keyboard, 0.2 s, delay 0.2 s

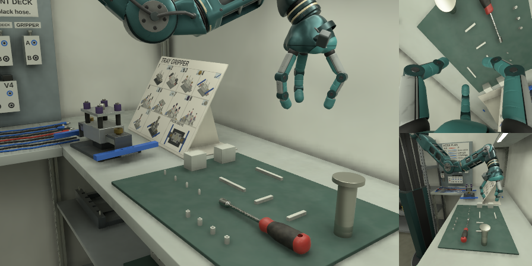R 211 134 770, -1 100 0, -86 -1 51, 75, tips 0 -46 153, 39 23 153, -39 23 153. Base. Camera 361, 0 26 97, 100 0 0

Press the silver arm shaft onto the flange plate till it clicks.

> d11 f15 s35 e3
